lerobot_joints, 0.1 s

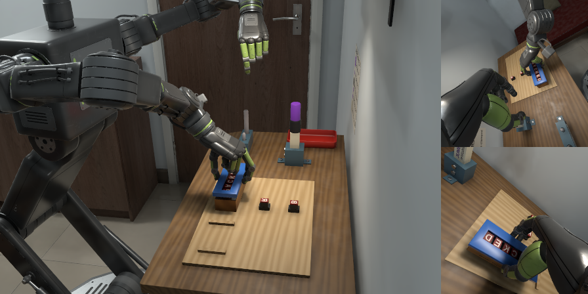R joints 101 14 -119 112 -131 65 -75, 447 14 64, 0 1 -100, 99 16 0, 54, tips 15 11 124, 24 80 125, 6 80 125, -10 43 56, -22 42 51. L joints 108 64 -87 106 119 -73 -26, 427 217 283, 0 1 -100, -34 94 1, 20, tips 15 -22 124, 15 -71 125, 7 -43 74, -10 -40 66, -21 -39 60. Torso joints 407. Base. Camera 807 -883 625, -35 82 -44, 93 37 -5
{"right_j1.pos": 101.4, "right_j2.pos": 14.2, "right_j3.pos": -118.9, "right_j4.pos": 112.5, "right_j5.pos": -130.8, "right_j6.pos": 65.2, "right_j7.pos": -74.9, "right_grip.pos": 56, "right_thumb_x.pos": 14.9, "right_thumb_y.pos": 11.3, "right_thumb_z.pos": 124.3, "right_index_x.pos": 23.6, "right_index_y.pos": 80.1, "right_index_z.pos": 125.3, "right_middle_x.pos": 5.9, "right_middle_y.pos": 79.9, "right_middle_z.pos": 125.2, "right_ring_x.pos": -10.0, "right_ring_y.pos": 43.3, "right_ring_z.pos": 55.7, "right_little_x.pos": -21.8, "right_little_y.pos": 41.5, "right_little_z.pos": 50.6, "left_j1.pos": 108.2, "left_j2.pos": 64.4, "left_j3.pos": -87.1, "left_j4.pos": 106.0, "left_j5.pos": 119.1, "left_j6.pos": -73.3, "left_j7.pos": -26.3, "left_grip.pos": 20, "left_thumb_x.pos": 14.8, "left_thumb_y.pos": -22.4, "left_thumb_z.pos": 123.9, "left_index_x.pos": 15.0, "left_index_y.pos": -70.9, "left_index_z.pos": 125.3, "left_middle_x.pos": 6.6, "left_middle_y.pos": -43.1, "left_middle_z.pos": 73.7, "left_ring_x.pos": -9.8, "left_ring_y.pos": -39.9, "left_ring_z.pos": 66.2, "left_little_x.pos": -21.0, "left_little_y.pos": -38.9, "left_little_z.pos": 59.6, "t1.pos": 406.9, "forward.pos": 0.0, "left.pos": 0.0, "turn_left.pos": 0.0}

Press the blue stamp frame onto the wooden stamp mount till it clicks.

{"right_j1.pos": 100.8, "right_j2.pos": 14.0, "right_j3.pos": -119.2, "right_j4.pos": 112.1, "right_j5.pos": -131.6, "right_j6.pos": 65.1, "right_j7.pos": -74.6, "right_grip.pos": 40, "right_thumb_x.pos": 16.0, "right_thumb_y.pos": 32.7, "right_thumb_z.pos": 121.4, "right_index_x.pos": 22.7, "right_index_y.pos": 69.2, "right_index_z.pos": 124.2, "right_middle_x.pos": 5.6, "right_middle_y.pos": 69.1, "right_middle_z.pos": 123.1, "right_ring_x.pos": -10.2, "right_ring_y.pos": 43.5, "right_ring_z.pos": 55.5, "right_little_x.pos": -21.4, "right_little_y.pos": 41.5, "right_little_z.pos": 50.5, "left_j1.pos": 108.2, "left_j2.pos": 64.4, "left_j3.pos": -87.1, "left_j4.pos": 106.0, "left_j5.pos": 119.1, "left_j6.pos": -73.3, "left_j7.pos": -26.3, "left_grip.pos": 20, "left_thumb_x.pos": 14.8, "left_thumb_y.pos": -22.4, "left_thumb_z.pos": 123.9, "left_index_x.pos": 15.0, "left_index_y.pos": -70.7, "left_index_z.pos": 125.3, "left_middle_x.pos": 6.6, "left_middle_y.pos": -43.3, "left_middle_z.pos": 73.5, "left_ring_x.pos": -9.9, "left_ring_y.pos": -40.2, "left_ring_z.pos": 65.6, "left_little_x.pos": -21.5, "left_little_y.pos": -39.0, "left_little_z.pos": 59.1, "t1.pos": 406.9, "forward.pos": 0.0, "left.pos": 0.0, "turn_left.pos": 0.0}
